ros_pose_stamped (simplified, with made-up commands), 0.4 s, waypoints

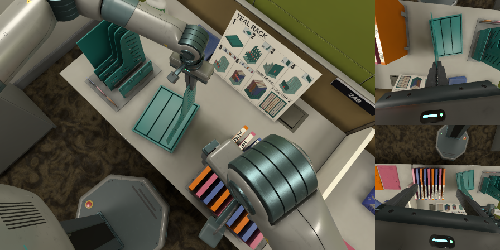R 491 -181 608, 0 0 -100, 0 100 0, 128. L 659 141 311, 0 0 -100, -35 94 0, 3. Camera 413 -141 1139, 17 21 -96, 77 -63 0
right_pose: {position: {x: 0.4908, y: -0.1809, z: 0.6081}, orientation: {x: 0.000, y: -1.000, z: 0.000, w: 0.001}}
right_gripper: {position: 0.1280}
left_pose: {position: {x: 0.6592, y: 0.1407, z: 0.3115}, orientation: {x: 0.178, y: -0.984, z: 0.000, w: 0.000}}
left_gripper: {position: 0.0032}

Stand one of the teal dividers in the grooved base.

right_pose: {position: {x: 0.4905, y: -0.1809, z: 0.6082}, orientation: {x: 0.000, y: -1.000, z: 0.000, w: 0.001}}
left_pose: {position: {x: 0.6602, y: 0.1233, z: 0.2800}, orientation: {x: 0.180, y: -0.984, z: 0.002, w: 0.000}}
left_gripper: {position: 0.0000}
